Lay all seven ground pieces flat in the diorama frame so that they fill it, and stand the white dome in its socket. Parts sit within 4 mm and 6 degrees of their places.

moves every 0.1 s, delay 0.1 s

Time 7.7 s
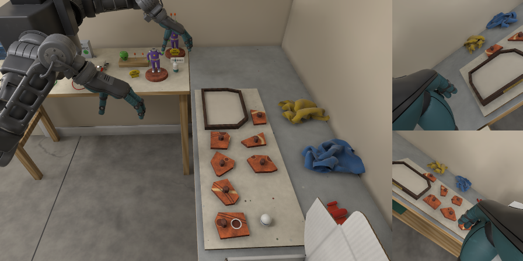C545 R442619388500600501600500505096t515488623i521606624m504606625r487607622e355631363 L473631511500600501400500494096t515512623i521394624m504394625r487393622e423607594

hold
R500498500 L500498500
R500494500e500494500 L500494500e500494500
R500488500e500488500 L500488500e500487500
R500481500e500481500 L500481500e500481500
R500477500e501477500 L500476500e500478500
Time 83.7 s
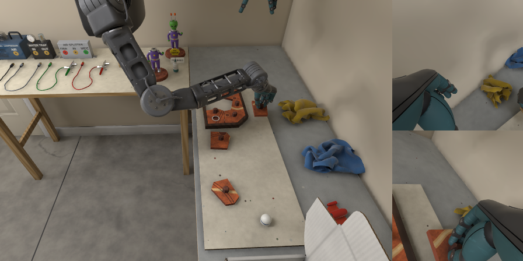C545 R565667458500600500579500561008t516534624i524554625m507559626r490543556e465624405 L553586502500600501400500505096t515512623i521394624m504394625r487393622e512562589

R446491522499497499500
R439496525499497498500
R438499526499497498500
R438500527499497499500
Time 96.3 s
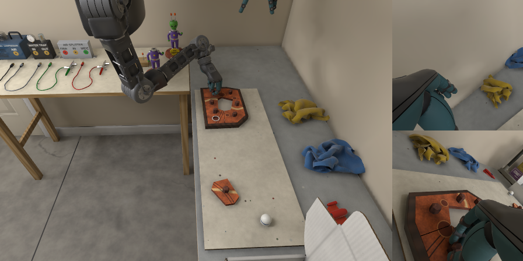C545 R517678495498600497561499421012t515531624i523556625m506558625r490543556e439644451 L553586502500600501400500505096t515512623i521394624m504394625r487393622e512562589

hold
Rt500508498i500498499m500495498
Rt500499500i500499500m500499500
Rt500498500i500502500m500502500
Rt500497500i500503500m500503500
Rt500498500
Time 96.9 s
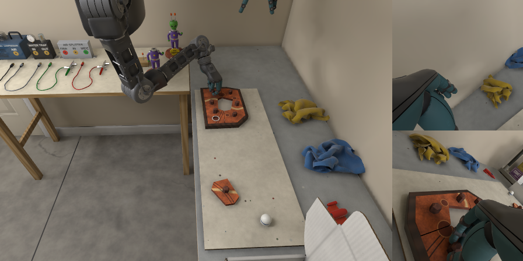C545 R517678495497600497561500421015t515529624i524558625m507560625r490543556e439644451 L553586502500600501400500505096t515512623i521394624m504394625r487393622e512562589

hold
Rt500501500i500503500m500502500r500500501
Ri500503500r500499505
R500496500t500493500i500512500m500510500r500497506
R500490500r500498507
R500478498r500499505
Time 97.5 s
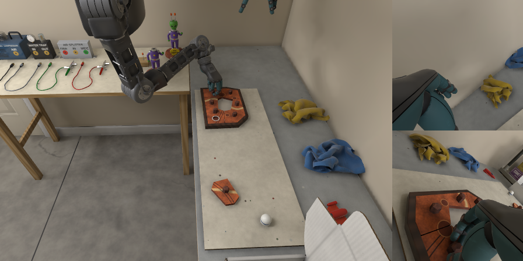C545 R517678495497600497561500421023t515527624i524565625m507566625r490541560e439644451 L553586502500600501400500505096t515512623i521394624m504394625r487393622e512562589

R501466496500499500500e509498497
R501465482500495500500r500500502
R502477459500489500500
R501491439500485500500
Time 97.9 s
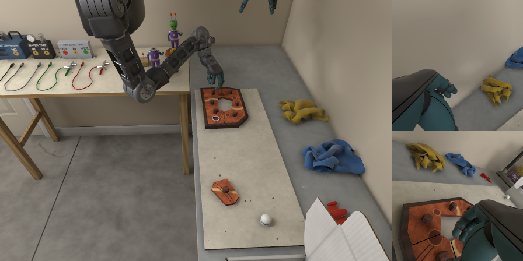C545 R517667493498600498563500423037t515521624i524572625m507572625r490540565e441643449 L553586502500600501400500505096t515512623i521394624m504394625r487393622e512562589

R501499431500483500500e479496430
R502502430500482499500e475488427
R502504429500482499500e472481426
R501505429500482500500e470472429
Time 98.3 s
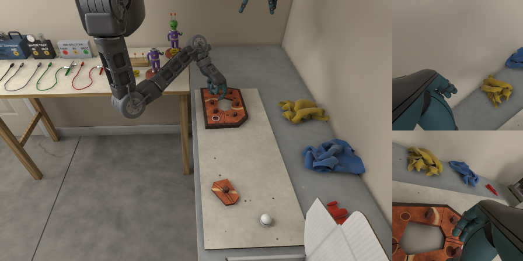C545 R518665467499600498579500439037t515521624i524572625m507573625r490540566e434642423 L553586502500600501400500505096t515512623i521394624m504394625r487393622e512562590

R502504430500482500500e471464431
R502503430501481500500e472455433
R502504430501481500500e473448437
R502504429501482500500e477441442
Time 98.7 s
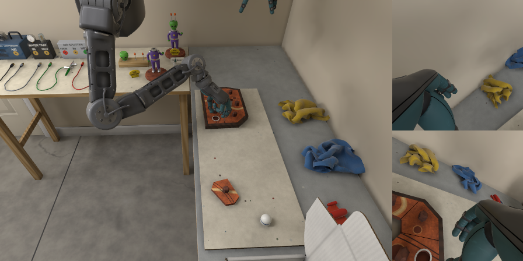C545 R519667439499600498592500461037t515521624i524573625m507573625r490540566e422628395 L553586502500600500400500505096t515512623i521394624m504394625r487393622e512562590

R502504430501482500500e483435449
R502505429501482500500e489431455
R502504430501482500500e498428462
R502504433501483499500
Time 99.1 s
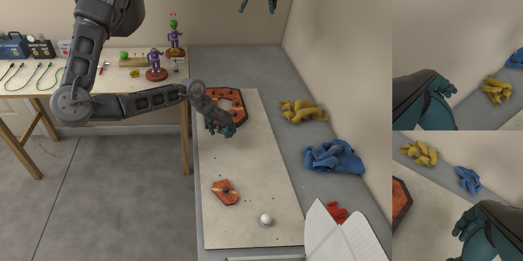C545 R520668410499600499599501486037t515521624i524573625m507573625r490540566e415603374 L553586502500600500400500505096t515512623i521394624m504394625r487393622e512562590

R502503439501484499500
R502503445501486500500
R503502451500488500500e515471493
R503503455500489500500e507491498
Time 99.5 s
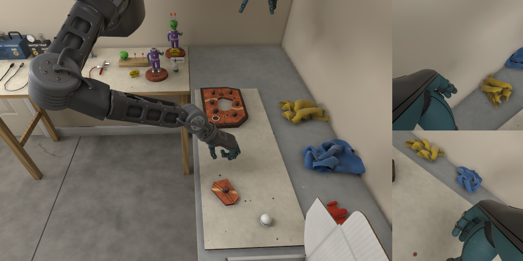C545 R520669385500600500600500509037t515521624i524573625m507573625r490540566e420577364 L553586502500600500400500505096t515512623i521394624m504394625r487393622e512562590

R501503457500489500500e500506501
R501502461500490500500e502508501
R501502467500492500500e501513502
R501502478500494500500e501511502
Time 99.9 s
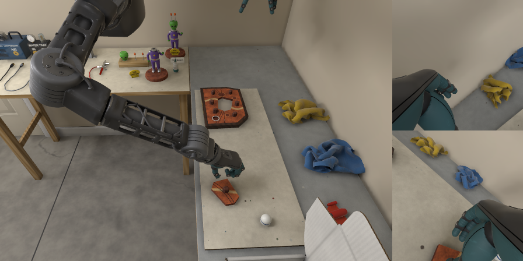C545 R521670368500600500597500524037t515521624i524573625m507573625r490540566e422576364 L553586502500600501400500505096t515512623i521394624m504394625r487393622e512562590

hold
hold
hold
hold
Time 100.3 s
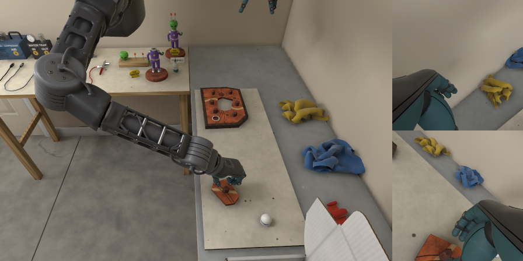C545 R522671362500600500596500529037t515521624i524573625m507573625r490540566e422579365 L553586502500600501400500505096t515512623i521394624m504394625r487393622e512562589

R500500500
Re492514504
Re487528508
Re486535511
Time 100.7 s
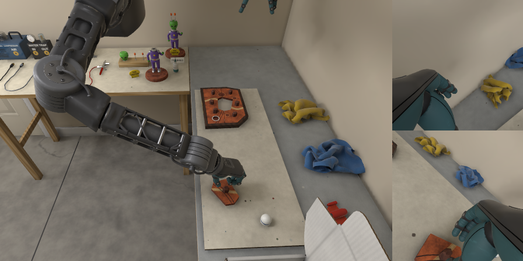C545 R522671362500600500596500529037t515521624i524573625m507573625r490540566e421581365 L553586502500600501400500505096t515512623i521394624m504394625r487393622e512562590

Re488535513
R501499499e490536515
Re493537518
Re495537520
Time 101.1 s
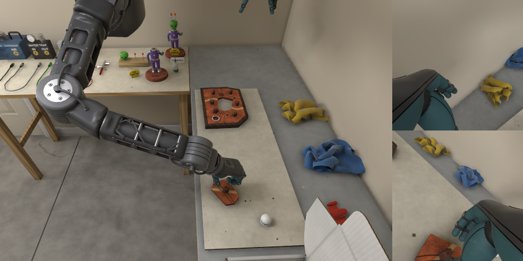C545 R522671362500600501596500529037t515521624i524573625m507573625r490540566e416595370 L553586502500600501400500505096t515512623i521394624m504394625r487393622e512562589

Re498537522
R500500500e501537523
Re504535524
Re504524518
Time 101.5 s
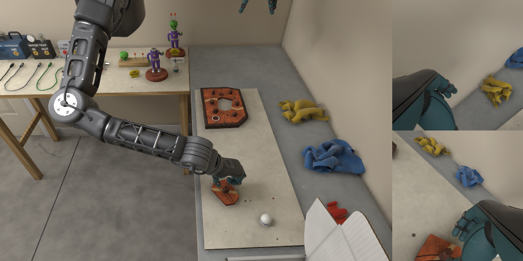C545 R522671362500600501596500529037t515521624i524573625m507573625r490540566e415610379 L553586502500600501400500505096t515512623i521394624m504394625r487393622e512562589

hold
hold
hold
hold
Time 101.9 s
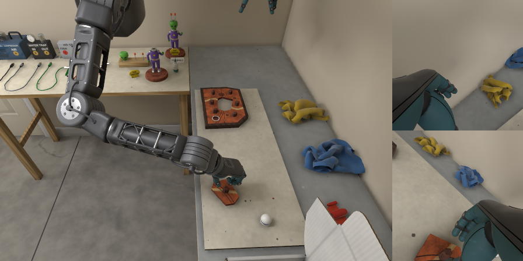C545 R522671362500600501596500529037t515521624i524573625m507573625r490540566e416616383 L553586502500600501400500505096t515512623i521394624m504394625r487393622e512562589

R501505500
R501511500500499500500t500503500i500497500m500497500
R501518500t500505499i500499500m500497499
R500520500t500505500i500497500m500495500
R500519499t500504500i500496500m500495500
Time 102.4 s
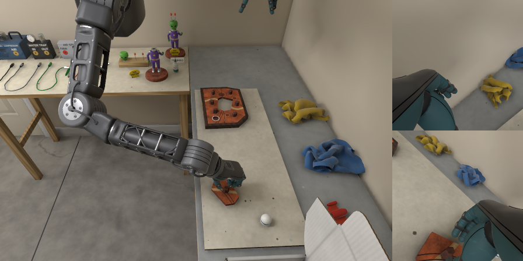C545 R522674362500600501595500530033t515523624i524571625m507570625r490540566e417617384 L553586502500600501400500505096t515512623i521394624m504394625r487393622e512562589

R500514500t500503500
R500508500t500504500i500496500m500495500
R500503500t500504500i500496500m500495500
Ri500496500m500495500
